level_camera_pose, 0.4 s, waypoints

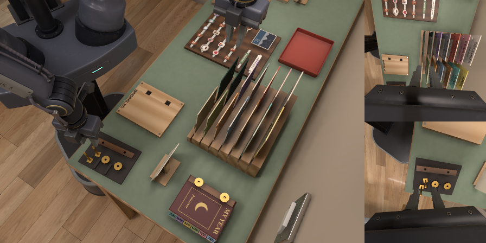R -272 749 359, 0 100 0, 97 0 -22, 28. L 126 542 540, 0 100 0, 85 -1 -53, 18. Base. Camera 1654, -1 87 49, 100 1 0
R432687340500600500597500478028 L531635385500600500585499447018 B500500500

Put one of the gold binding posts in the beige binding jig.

R432698340500600500599500485028
